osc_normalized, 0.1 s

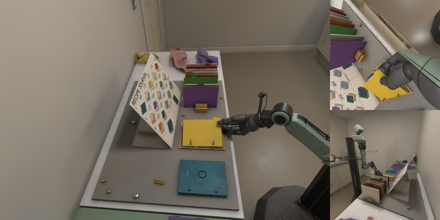R 318 -479 67, 74 -66 -13, -35 -21 -91, 8, tips 19 44 148, 30 71 150, 8 70 149, -13 45 71. Base. Camera 875 8 817, -36 -65 -67, -83 55 -8

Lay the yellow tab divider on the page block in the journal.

[-0.011, 0.006, -0.019, 0.097, 0.031, -0.001, 0.85, 0.000, 0.000, 0.000, 0.000, 0.000, 0.000, 0.000, 0.000, 0.000, 0.000, 0.000, 0.000, 0.000, 0.000, 0.000]
